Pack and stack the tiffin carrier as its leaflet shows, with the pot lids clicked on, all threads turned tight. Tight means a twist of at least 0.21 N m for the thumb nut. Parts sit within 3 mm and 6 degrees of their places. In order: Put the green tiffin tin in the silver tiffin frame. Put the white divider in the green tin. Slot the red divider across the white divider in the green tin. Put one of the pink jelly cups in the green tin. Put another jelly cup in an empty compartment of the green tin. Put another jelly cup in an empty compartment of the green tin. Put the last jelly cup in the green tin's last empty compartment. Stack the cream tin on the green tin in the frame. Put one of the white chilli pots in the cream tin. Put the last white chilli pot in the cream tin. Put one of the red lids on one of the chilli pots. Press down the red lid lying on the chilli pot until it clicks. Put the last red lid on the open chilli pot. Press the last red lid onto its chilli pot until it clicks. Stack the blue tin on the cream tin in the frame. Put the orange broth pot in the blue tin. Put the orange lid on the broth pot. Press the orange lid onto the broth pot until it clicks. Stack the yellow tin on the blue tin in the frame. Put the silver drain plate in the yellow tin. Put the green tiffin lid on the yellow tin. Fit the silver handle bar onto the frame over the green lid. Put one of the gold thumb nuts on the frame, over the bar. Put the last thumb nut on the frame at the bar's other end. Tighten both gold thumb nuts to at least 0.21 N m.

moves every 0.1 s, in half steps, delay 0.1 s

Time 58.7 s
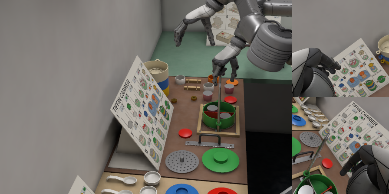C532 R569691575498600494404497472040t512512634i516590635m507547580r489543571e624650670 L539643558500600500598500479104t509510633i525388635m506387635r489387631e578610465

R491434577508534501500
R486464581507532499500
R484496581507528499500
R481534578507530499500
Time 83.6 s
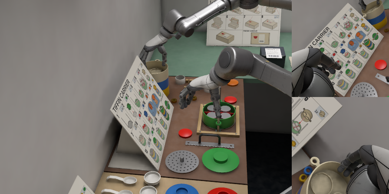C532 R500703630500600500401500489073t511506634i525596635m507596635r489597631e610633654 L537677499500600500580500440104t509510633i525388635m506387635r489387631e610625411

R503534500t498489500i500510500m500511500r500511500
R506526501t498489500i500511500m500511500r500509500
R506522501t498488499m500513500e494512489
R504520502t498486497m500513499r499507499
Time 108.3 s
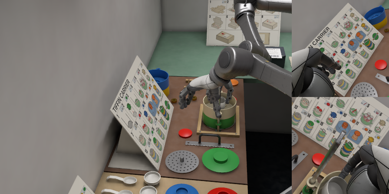C532 R562712560499600491402500520030t513516634i516577635m507548568r489547560e605636644 L537677499500600500580500440104t509510633i525388635m506387635r489387631e610625411

R504506502t500514498e500510500
Rt500514498
Rt500514498
Rt499514498
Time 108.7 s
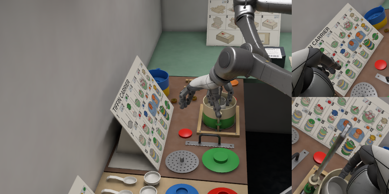C532 R562714560499600491402500520030t513516634i516577635m507548568r489547560e604637644 L537677499500600500580500440104t509510633i525388635m506387635r489387631e610625411

R501506502t499514498
R501516504t499514498
R501518504t499514498
R503516503t499514498
R503516500t499514498
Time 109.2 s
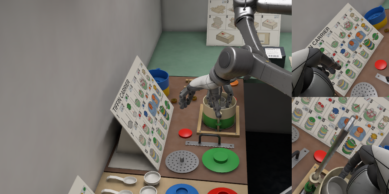C532 R562717560499600491402501520030t513516634i516577635m507548568r489547560e604640644 L537677499500600500580500440104t509510633i525388635m506387635r489387631e610625411

R503514500t499514498
R501508502t499514498
Rt499514498
Rt499514498
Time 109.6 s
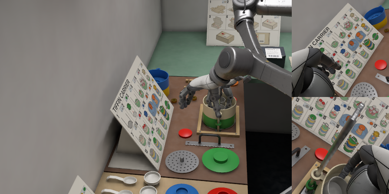C532 R562720560499600491402501520030t513516634i516577635m507548568r489547560e604642644 L537677499500600500580500440104t509510633i525388635m506387635r489387631e610625411

Rt499514498
Rt499510499i502489498
Rt500503500i501496500
R503500500t500499500i500501500
hold
R503498500i500501500
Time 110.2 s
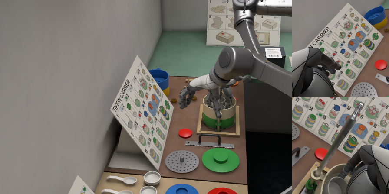C532 R562720560499600491402501520032t513514634i516578636m507548568r489547560e604642644 L537677499500600500580500440104t509510633i525388635m506387635r489387631e610625411

R503480503t500499500i500501500
R503460503t500497500i500503500e501466502
R499446506t499493500i500509500m500499504r500499503
R492440512500498500500t499492500i500513500m500499507r500497507
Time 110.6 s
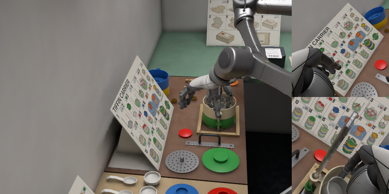C532 R562715561499600491402500520036t512513634i516580636m507548568r489547560e604637644 L537677499500600500580500440104t509510633i525388635m506387635r489387631e610625411

R475448533501492502500t499491500i500513500m500498508r500497507
R456462557501486502500t499496500m500500507r500498507
R449480580503478500500t500499500m500500505e539474561
R454492595503472500500t500502500m500501504r500500503e547480567
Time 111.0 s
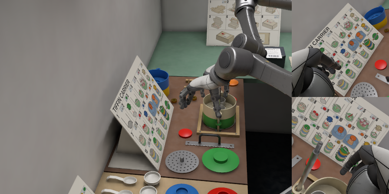C532 R555705569499600492401500512050t511504634i516594636m507547577r489544569e611630654 L537677499500600500580500440104t509510633i525388635m506387635r489387631e610625411

R475504598503468500500t500503500m500500502e554492572
R498516595504468502500e558504574
R528528588503466503500e563508570
R554536575503464503500e567512569
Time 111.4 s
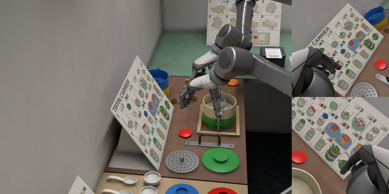C532 R551708589500600495401499489048t511506634i516595636m507547580r489544571e623629669 L537677499500600500580500440104t509510633i525388635m506387635r489387631e610625411

R574544561504462502500
R586548548503462500500
R593552538503466500500
R594556526501468502500
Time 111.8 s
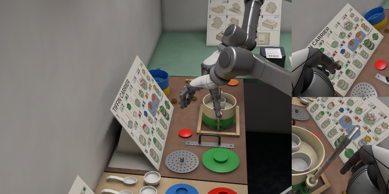C532 R567717602499600498408499462048t511507634i516595636m507547580r489544571e638633682 L537677499500600500580500440104t509510633i525388635m506387635r489387631e610625411

R585556518501472502500
R571554511500480500500
R543546506502490499500
R520536502e498524501
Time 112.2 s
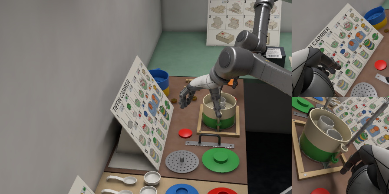C532 R583729605498600499416498446048t511507634i516595636m507547580r489544571e647642688 L537677499500600500580500440104t509510633i525388635m506387635r489387631e610625411

R507520499e495512497
Re496504498
hold
hold
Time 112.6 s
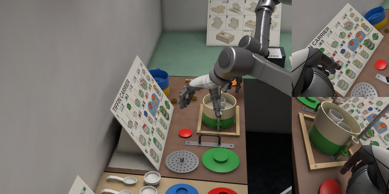C532 R584733605499600500416499446048t511507634i516595636m507547580r489544571e647643688 L537677499500600500580500440104t509510633i525388635m506387635r489387631e610625411

hold
hold
R502510499498498501500t500503500i500497500
R502520499t501505500i500496500
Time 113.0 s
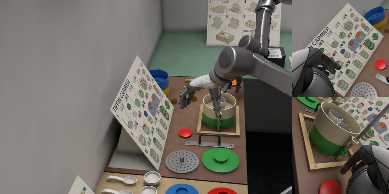C532 R584733605498600499416498445047t511507634i516594636m507547580r489544571e647644688 L537677499500600500580500440104t509510633i525388635m506387635r489387631e610625411

R503524500i500496500
R503524500t501504500i500496500
R502518499t501504500i500496500
R503510500i500496500
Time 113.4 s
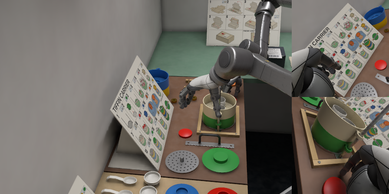C532 R584738605498600499417498445040t512512634i516590636m507547580r489544571e647648687 L537677499500600500580500440104t509510633i525388635m506387635r489387631e610625411

Rt500503500i500495500
R503502500i500495500
Ri500495500
Ri500495500
Rt500498500i500499500
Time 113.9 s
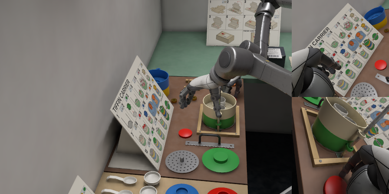C532 R584739605498600499417498445035t512513634i516582636m507547580r489544571e647649687 L537677499500600500580500440104t509510633i525388635m506387635r489387631e610625411

Rt500501500i500497499m500500499r500500499
Rm500500498r500500498
Rt500503500m500500497
Ri500497500r500500498
Rm500500498
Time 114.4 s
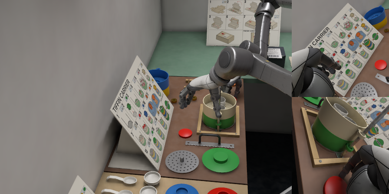C532 R584739605498600499417498445035t512513634i516582635m507547577r489544569e647649687 L537677499500600500580500440104t509510633i525388635m506387635r489387631e610625411

R503498500
R501486502t500502500i501498500
R496470501500502500500
R477454498500506500500
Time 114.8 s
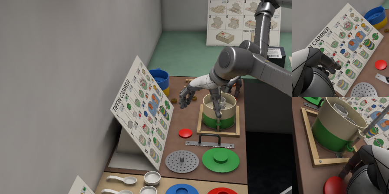C532 R584737605498600499416498445035t512513634i516582635m507547576r489544568e647646687 L537677499500600500580500440104t509510633i525388635m506387635r489387631e610625411

R454446494500512500500i500498500m500500501e468456483 Le495500504
R431442489500520500500e452456470
R416440483500528500500e444464463
R413440479500534500500r500500501e441470460
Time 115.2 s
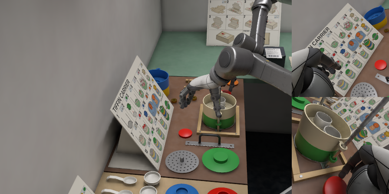C532 R572726604499600499411498455035t512513634i516582636m507547577r489544568e638638682 L537677499500600500580500440104t509510633i525388635m506387635r489387631e610625411

R416440473500536500500e439472454
R426440463501538502500t500501500e436474447
R436442454501538502500e434476438
R452444441501538502500e434478432
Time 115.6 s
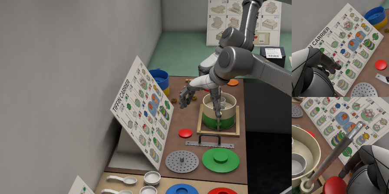C532 R555714597499600499402499480035t512513634i516582636m507547577r489544569e625632672 L537677499500600500580500440104t509510633i525388635m506387635r489387631e610625411

R470448429501538502500e435482427
R496460416501538502500e434484417
R518472408501538502500
R539488406501536502500
